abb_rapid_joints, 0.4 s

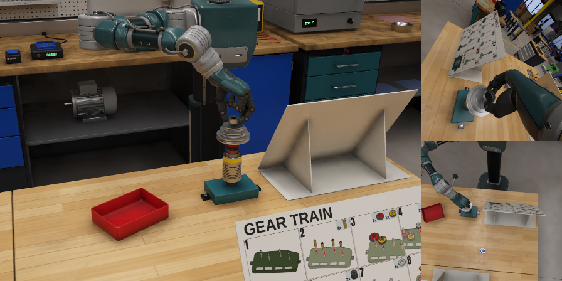R joints 100 49 -95 98 113 -58 -30, 541 -79 1091, 1 0 -100, 27 96 0, 25, tips 15 26 124, 24 66 125, 6 66 125, -10 42 56, -22 41 51. Torso joints 736. Base. Camera 1737 -422 1583, -89 21 -41, 22 97 1
MoveAbsJ [100.0,48.8,-94.9,98.0,113.5,-58.3,-29.8], vmax, fine, tool0;
g_MoveTo 24.7;
Set_thumb [14.7,25.9,124.0];
Set_index [24.2,65.5,125.3];
Set_middle [6.1,65.6,125.0];
Set_ring [-10.0,42.1,56.5];
Set_little [-21.9,41.4,51.2];
Set_torso [735.8];
Set_base [0.0,0.0,0.0];

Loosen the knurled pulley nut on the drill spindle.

MoveAbsJ [92.8,35.2,-85.6,75.5,127.0,-90.8,-81.2], vmax, fine, tool0;
g_MoveTo 10.0;
Set_thumb [16.0,40.9,120.4];
Set_index [23.0,56.5,123.4];
Set_middle [6.0,58.6,122.5];
Set_ring [-10.0,42.3,56.3];
Set_little [-21.6,41.4,51.1];
Set_torso [735.0];
Set_base [0.0,-0.1,0.0];
